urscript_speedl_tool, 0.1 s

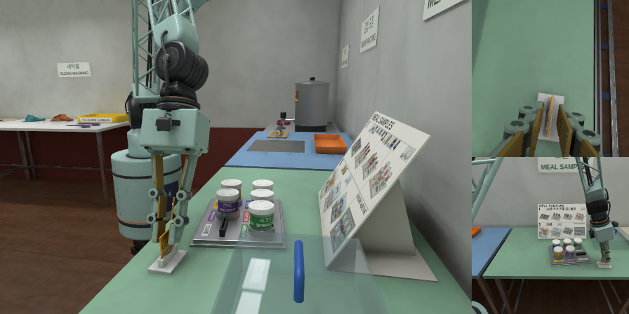R -142 286 568, -9 94 -34, -97 0 26, 22. Base. Camera 1205, 0 23 97, 100 2 0

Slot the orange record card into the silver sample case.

speedl(in_tool([0.000, 0.000, 0.000, 0.00, 0.00, 0.00]), a=5)
rq_move(255)
set_base([0.000, 0.000, 0.00])
